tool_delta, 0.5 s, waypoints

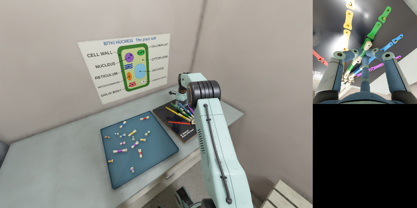R 195 591 679, 4 100 3, 81 -5 58, 9, tips 0 -16 146, 9 6 145, -8 7 144. Base. Camera 646, 0 64 77, 100 0 0

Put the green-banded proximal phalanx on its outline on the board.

R500499513497499501491t500505498i500496499m501496499 B500500500
